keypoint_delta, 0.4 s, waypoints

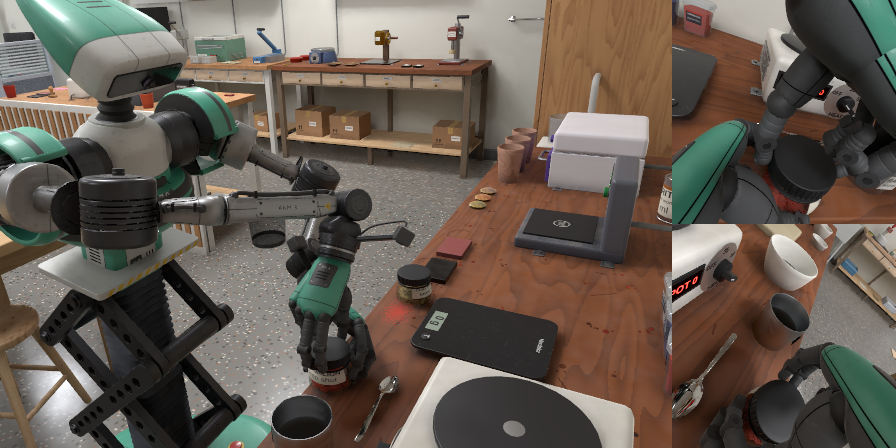R -30 498 665, 1 100 0, -49 1 -87, 66, tips 11 5 124, 23 86 125, 5 85 125, -10 42 56, -22 41 51. L -32 541 672, -27 54 -79, -95 0 32, 59, tips 15 -10 125, 23 -84 125, 5 -83 126, -10 -42 56, -22 -42 51. Camera 564, -2 40 92, 100 5 0

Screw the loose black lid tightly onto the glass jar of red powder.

R500498500442501519556501483t503496500i500504500m501506500r500498507l500499505 L500500501515501495486501504t505447482i498529494m500530491r500500500l501500500
